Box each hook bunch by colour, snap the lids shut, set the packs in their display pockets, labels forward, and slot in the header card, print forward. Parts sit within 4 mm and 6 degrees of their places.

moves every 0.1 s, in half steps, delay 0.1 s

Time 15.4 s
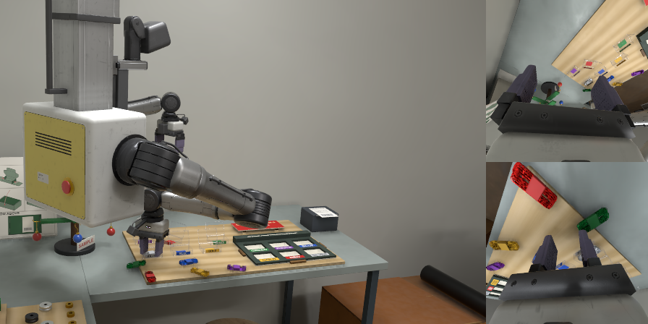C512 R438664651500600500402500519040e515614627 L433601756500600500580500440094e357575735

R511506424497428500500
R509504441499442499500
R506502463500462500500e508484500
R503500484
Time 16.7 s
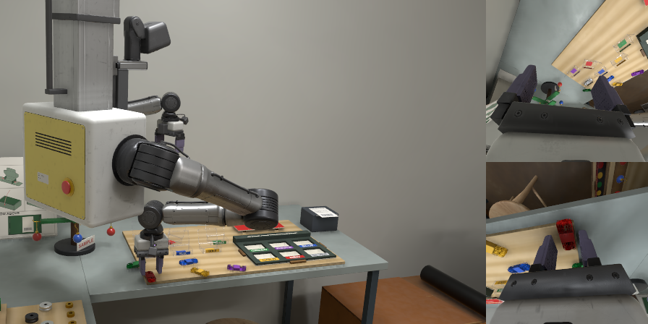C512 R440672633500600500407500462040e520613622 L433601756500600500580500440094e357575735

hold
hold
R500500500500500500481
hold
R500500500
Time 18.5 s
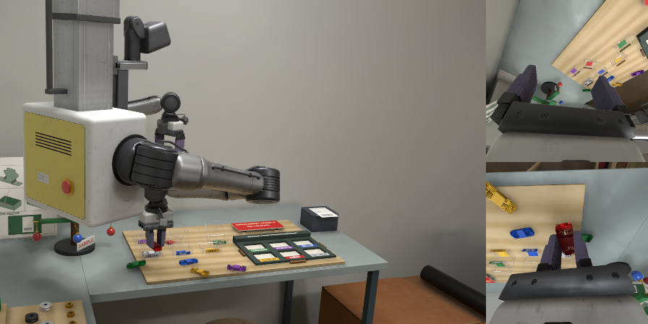C512 R441654648500600500416500446024e520596631 L433601756500600500580500440094e357575735

R506500610500480500500
R508500611501480499500
R506500610503480500500
R506500610501480501500
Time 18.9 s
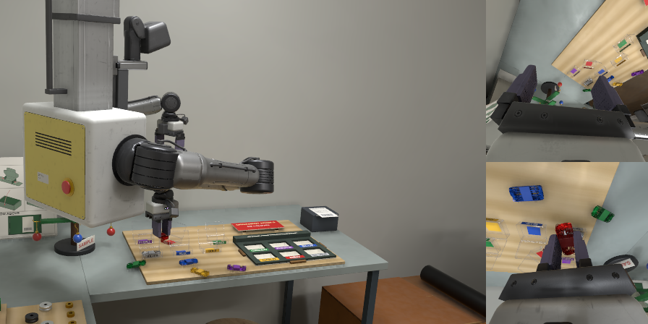C512 R443653671500600499425500434024e515592638 L433601756500600500580500440094e357575735

R506500610500480500500
R508502611501480499500e451492540
R505504609503480500500e450492538
R506512596503482500500
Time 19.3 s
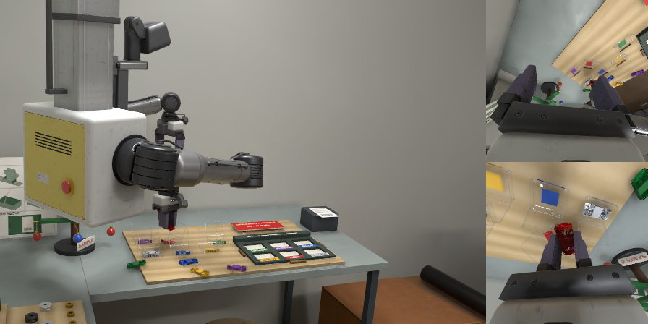C512 R444654693500600499435499424024e507590645 L433601756500600500580500440094e357575735

R506520575500484500500
R504516541500490500500
R501508514
hold
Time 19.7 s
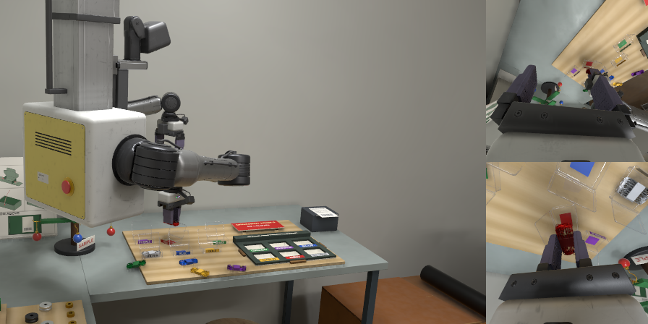C512 R445656709500600499444499417024e498591650 L433601756500600500580500440094e357575735

hold
R500530500
R500560500
R499570499
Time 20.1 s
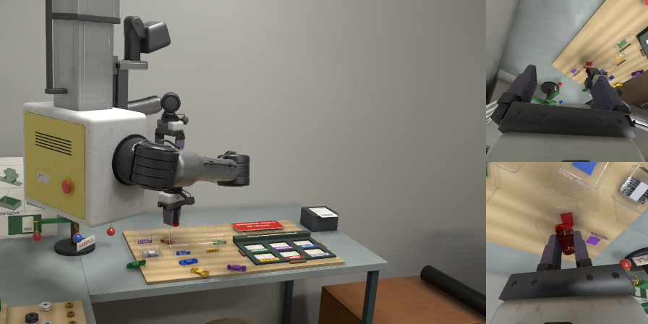C512 R445658709500600500444500417024e498592650 L433601756500600500580500440094e357575735

R499558499
R500542500
R501530501501500499510
R500516500501500499504
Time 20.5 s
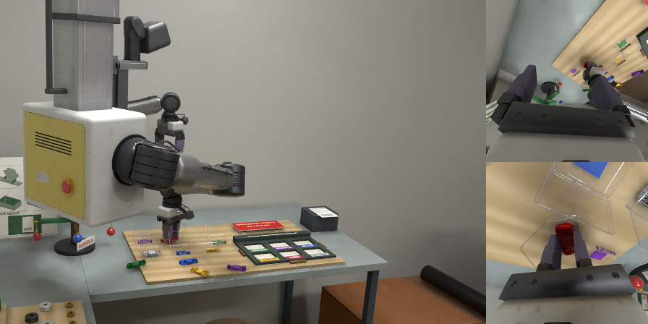C512 R445671709500600500444500417024e495600650 L433601756500600500580500440094e357575735

R499506499500500500500
hold
hold
hold
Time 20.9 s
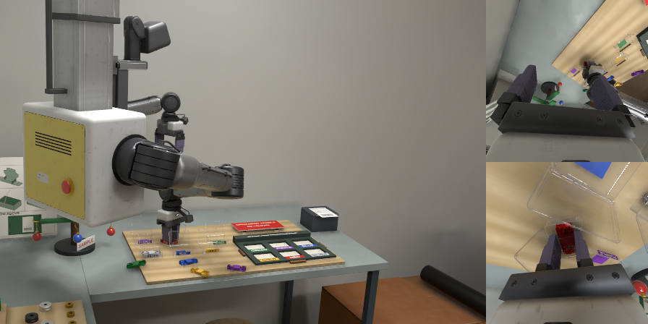C512 R444673709500600500444500417027e494601650 L433601756500600500580500440094e357575735

hold
hold
R501500501500500500494
hold
hold
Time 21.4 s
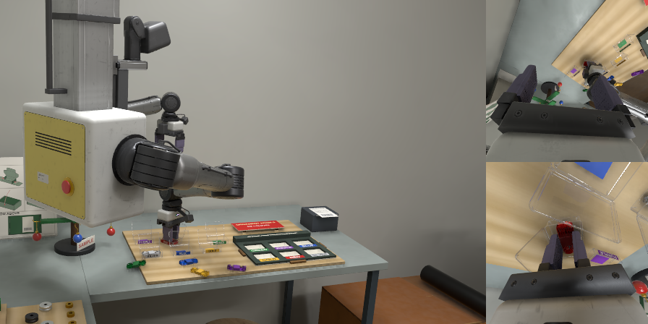C512 R445673709500600500444500417021e494601650 L433601756500600500580500440094e357575735

hold
R499486499
R500460500e510470504
R504432496500488500500
R508418488500466500500
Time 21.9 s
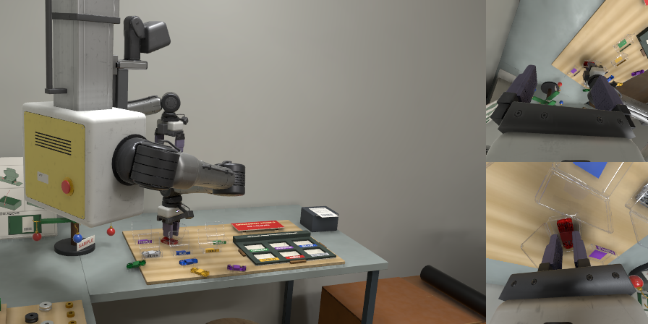C512 R445667709500600500444500417021e495599650 L433601756500600500580500440094e357575735

R516424466500448500519
R530444439500436500500
R542472417499434499500
R547496405497440500500e575476446
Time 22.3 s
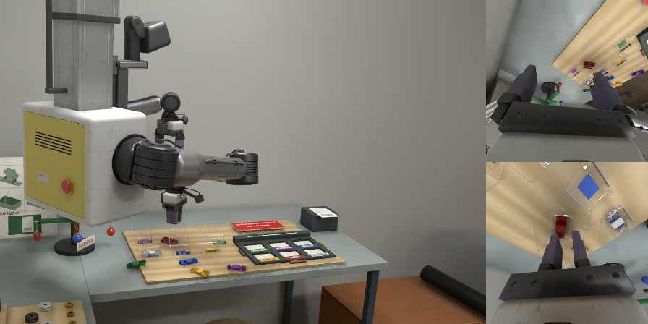C512 R449654700500600501479501402022e505589647 L433601756500600500580500440094e357575735

R547512402499446501500
R548518404499448501500
R548524404500446500500
R546530407499440499500
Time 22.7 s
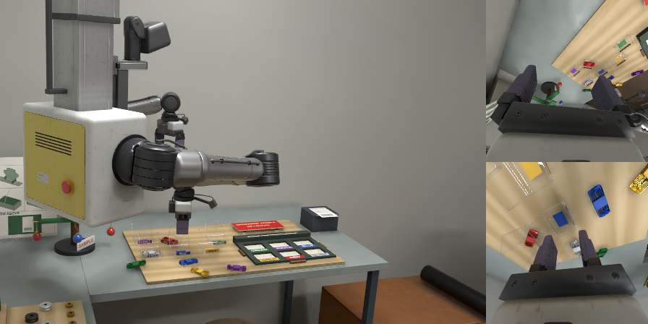C512 R459656681500600501518501402040e519586635 L433601756500600500580500440094e357575735

R537540423497444500500
R524550449499456501500
R513544474500472500500
R504522490
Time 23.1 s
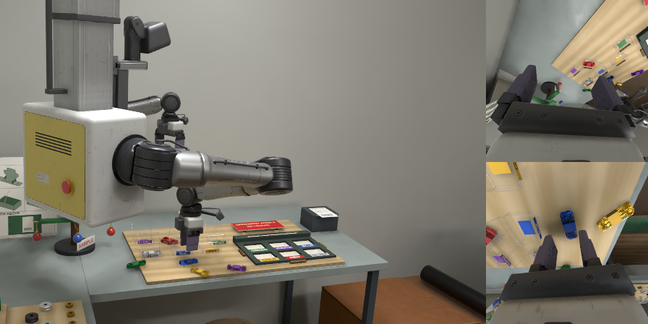C512 R466664667500600500552500414040e528588624 L433601756500600500580500440094e357575735

hold
hold
hold
R500522500
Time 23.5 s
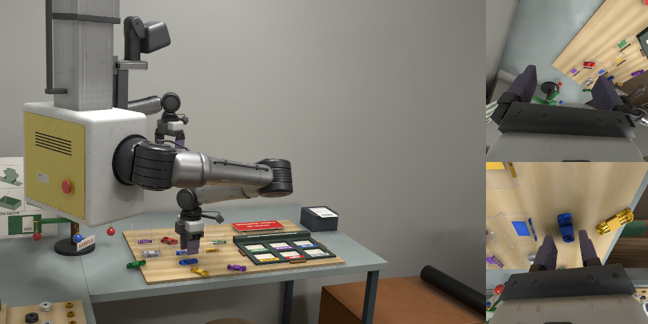C512 R466666666500600500554500416040e528589623 L433601756500600500580500440094e357575735

R499542501
R499546499
R499532501e493514505
R500516500
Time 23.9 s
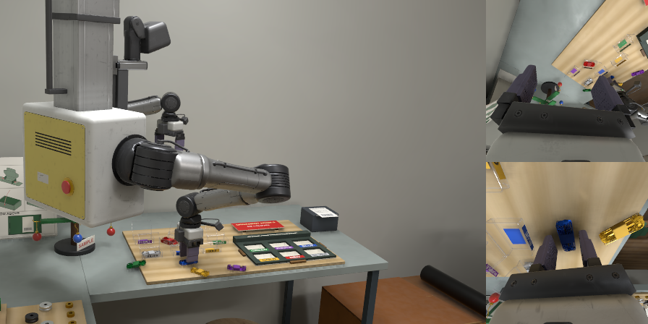C512 R466673666500600500554500416040e527593624 L433601756500600500580500440094e357575735

hold
R500500500
R500500500500500500481
hold
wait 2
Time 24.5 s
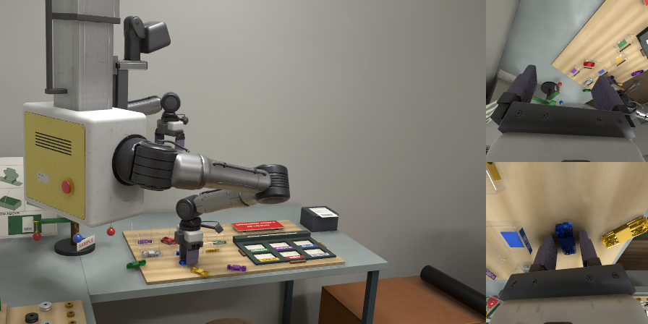C512 R466674666500600500554500416040e526594624 L433601756500600500580500440094e357575735

hold
hold
R500496500
R500478500
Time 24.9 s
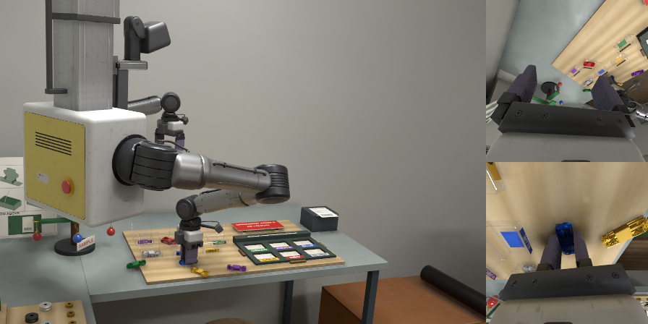C512 R466674666500600500554500416024e526594624 L433601756500600500580500440094e357575735

R500456503
R498432511500506500500
R490418526499514501500
R478430555500518500500
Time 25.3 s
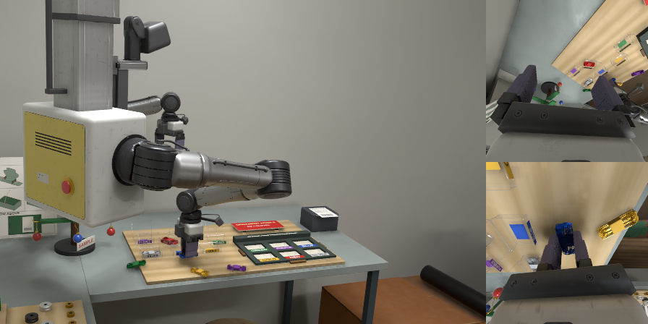C512 R465666667500600501553500415024e528589624 L433601756500600500580500440094e357575735

R465456581500520500500
R461484589500518500500
R465500579500512500500e448506555
R481506545500506500500e468502533
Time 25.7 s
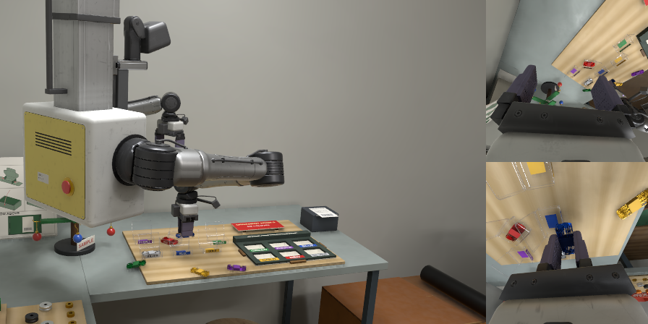C512 R460656681500600500541500409024e521585633 L433601756500600500580500440094e357575735

hold
R503502500
hold
hold
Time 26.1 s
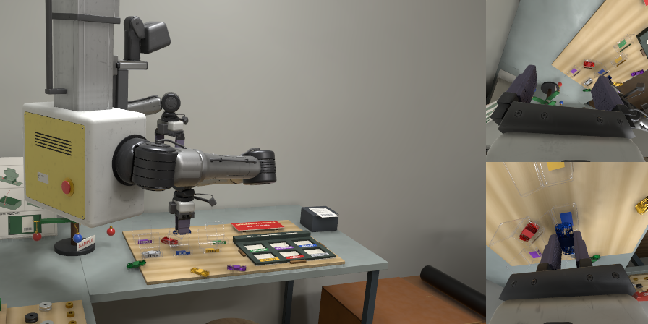C512 R457656687500600500538500408024e517585638 L433601756500600500580500440094e357575735

hold
R500530500
R500558500
R499570499
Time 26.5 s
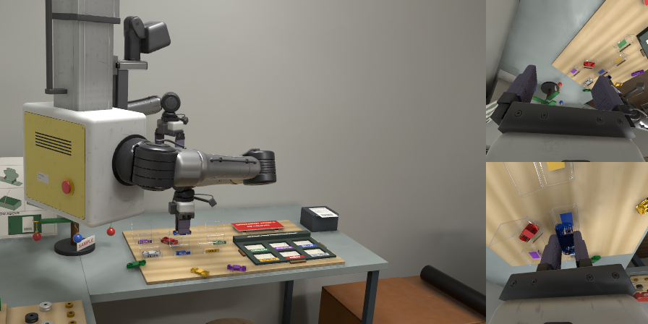C512 R457658687500600500538500408024e517586638 L433601756500600500580500440094e357575735

R497558500
R500544500
R500530500501500499510
R500514500500500500504
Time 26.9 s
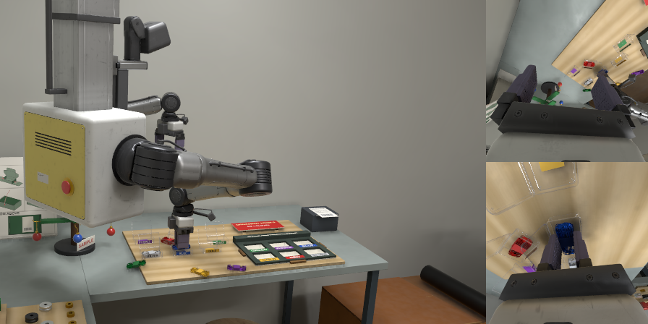C512 R457671687500600500539500408024e514594638 L433601756500600500580500440094e357575735

R500504500
hold
hold
hold
